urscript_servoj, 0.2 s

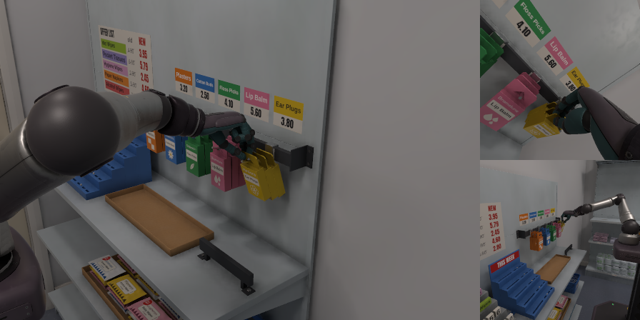R joints 70 57 95 119 -130 57 76, 594 -62 288, 47 -25 -84, 87 1 49, 0, tips 14 41 125, 23 54 125, 6 55 125, -10 43 56, -22 42 51. Torso joints 679. Base. Camera -1 -759 642, 60 71 -37, 77 -64 1
servoj([1.2207, 1.0031, 1.6495, 2.0788, -2.2703, 1.0023, 1.3285])
rq_move(255)
set_thumb([0.014, 0.041, 0.125])
set_index([0.023, 0.054, 0.125])
set_middle([0.006, 0.055, 0.125])
set_ring([-0.010, 0.043, 0.056])
set_little([-0.022, 0.042, 0.051])
set_torso([0.679])
set_base([0.000, 0.000, 0.0000])

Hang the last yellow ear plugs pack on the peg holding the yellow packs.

servoj([1.2041, 0.9744, 1.6487, 2.0309, -2.1514, 0.9872, 1.2466])
set_thumb([0.016, 0.052, 0.121])
set_index([0.023, 0.049, 0.124])
set_middle([0.006, 0.049, 0.122])
set_ring([-0.010, 0.043, 0.055])
set_little([-0.021, 0.041, 0.051])
